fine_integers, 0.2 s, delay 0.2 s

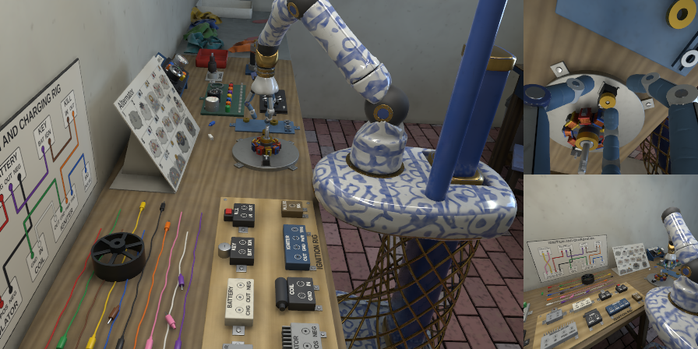R 365 -372 85, 0 0 -100, -100 9 0, 41, tips 0 -29 146, 25 13 146, -24 15 146. Base. Camera 412 1113 743, -3 -86 -52, -100 0 5
36521,-37164,8459,21216,-23150,8,4083,0,-2874,14585,2503,1337,14610,-2402,1462,14599,0,0,0

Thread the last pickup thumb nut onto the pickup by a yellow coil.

38133,-39942,8729,29260,-11320,-31,4538,0,-3073,14639,2719,1577,14704,-2653,1514,14616,-2,8,1
